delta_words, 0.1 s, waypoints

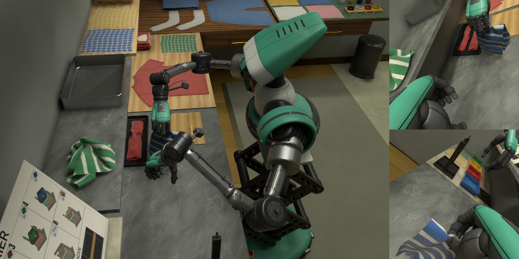R -120 987 1098, 0 100 0, 7 0 -100, 0, tips 14 43 123, 21 57 125, 4 57 124, -12 53 122, -27 55 109. L -96 901 783, 9 99 -8, 74 -12 -66, 45, tips 15 -17 124, 21 -77 125, 4 -77 125, -13 -77 122, -28 -79 110. Base. Camera 1210, 0 66 75, 100 0 0

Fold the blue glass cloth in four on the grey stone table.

R right 9 down 18 near 29 tipaway 0t503510496i499492497m500497498r500500500l500500500 L left 1 away 1 open 1t500500500i500500500m500502500r500500500l500500500 B500500500
